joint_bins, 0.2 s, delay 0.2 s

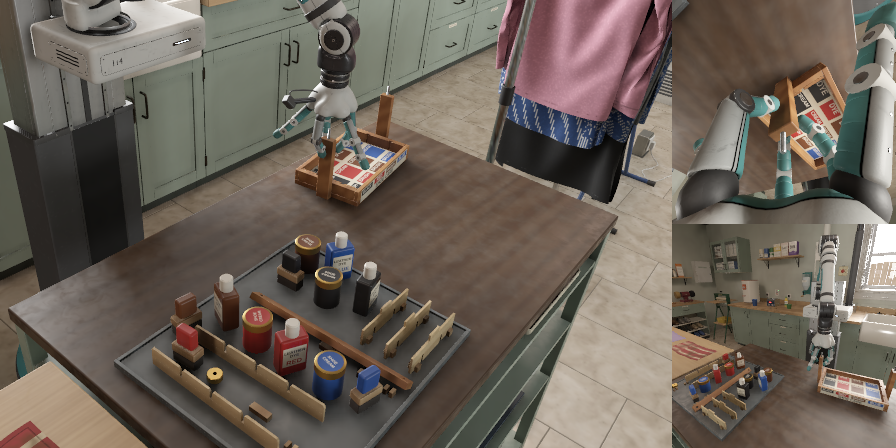R joints -18 37 103 0 40 -77, 565 169 1008, -1 0 -100, -10 100 0, 30, tips 0 -23 146, 109 -35 133, 14 19 146, -14 19 147, -109 -35 133. Torso joints 822. Base. Camera 1253 -893 1683, -43 70 -57, 82 57 9

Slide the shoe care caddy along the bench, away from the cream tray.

128 129 128 128 127 128 30 128 131 128 128 128 128 124 123 128 130 126 128 128 128 128 128 128 128 128
